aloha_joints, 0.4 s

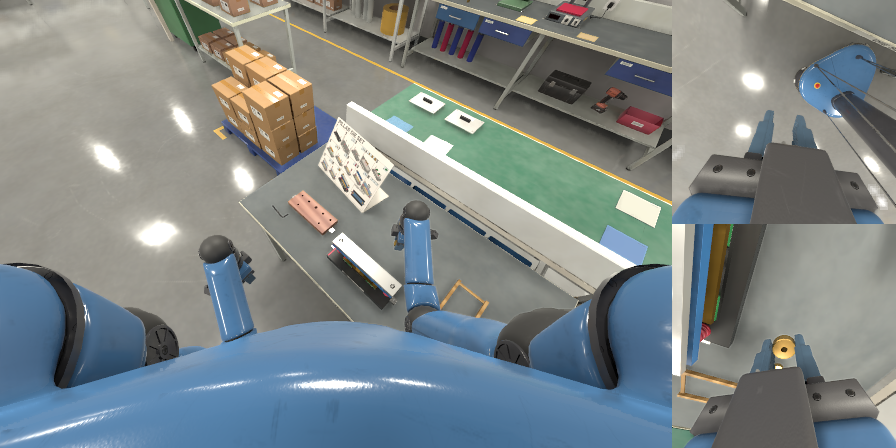R joints 4 6 95 0 -101 -85, 472 -246 127, 0 0 -100, 99 -17 0, 31. L joints 20 -14 125 0 -111 -57, 324 304 179, 0 0 -100, -60 -80 0, 30. Torso joints 839. Base. Head 0 60. Camera 97 0 928, 50 0 -87, 0 -100 0
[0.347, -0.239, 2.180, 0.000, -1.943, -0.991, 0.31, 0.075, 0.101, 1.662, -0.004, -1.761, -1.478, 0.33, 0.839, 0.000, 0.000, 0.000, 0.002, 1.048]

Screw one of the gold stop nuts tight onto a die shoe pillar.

[0.347, -0.239, 2.181, 0.000, -1.943, -0.991, 0.31, -0.121, 0.126, 1.710, 0.001, -1.833, -1.967, 0.00, 0.839, 0.000, 0.000, 0.000, 0.002, 1.048]
